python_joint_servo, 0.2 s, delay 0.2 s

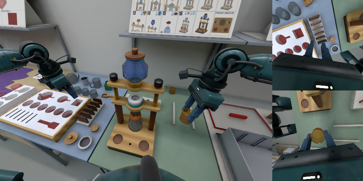R joints 105 53 -97 116 -67 82 -28, 375 -160 968, -12 24 -96, 99 1 -13, 43. L joints 109 74 -103 108 -81 82 -8, 442 340 963, 15 -14 -98, -67 -74 0, 25. Torso joints 337. Base. Head 6 39. Camera 114 9 1276, 77 8 -63, 10 -99 0
right.servo_j([1.828, 0.933, -1.690, 2.031, -1.170, 1.428, -0.487])
right.gripper.move(0.043)
left.servo_j([1.906, 1.283, -1.791, 1.887, -1.420, 1.433, -0.137])
left.gripper.move(0.025)
torso.move(0.337)
base.move(0.000, 0.000, 0.000)
head.move(0.104, 0.682)

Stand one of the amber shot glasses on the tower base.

right.servo_j([1.889, 0.914, -1.680, 2.333, -1.205, 1.327, -0.119])
right.gripper.move(0.033)
left.servo_j([1.905, 1.283, -1.792, 1.887, -1.421, 1.432, -0.137])
